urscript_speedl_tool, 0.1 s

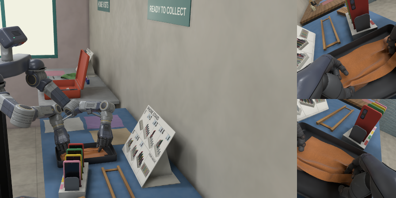R -397 789 1643, 24 96 15, 32 7 -94, 18, tips 15 24 124, 15 70 125, 6 44 74, -10 40 66, -22 39 60. L -249 787 1692, -28 96 -3, -32 -7 94, 18, tips 15 -24 124, 15 -70 125, 6 -43 73, -10 -40 66, -21 -39 60. Base. Camera 820, 1 28 96, 100 -4 0

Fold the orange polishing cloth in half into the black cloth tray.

speedl(in_tool([0.004, -0.016, -0.012, 0.00, 0.00, 0.00]), a=5) # right
rq_move(208) # right
set_thumb([0.000, 0.000, 0.000]) # right
set_index([0.000, 0.000, 0.000]) # right
set_middle([0.000, 0.000, 0.000]) # right
set_ring([0.000, 0.000, 0.000]) # right
set_little([0.000, 0.000, 0.000]) # right
speedl(in_tool([0.005, 0.013, -0.015, 0.00, 0.00, 0.00]), a=5) # left
rq_move(208) # left
set_thumb([0.000, 0.000, 0.000]) # left
set_index([0.000, 0.000, 0.000]) # left
set_middle([0.000, 0.000, 0.000]) # left
set_ring([0.000, 0.000, 0.000]) # left
set_little([0.000, 0.000, 0.000]) # left
set_base([0.000, 0.000, 0.00])
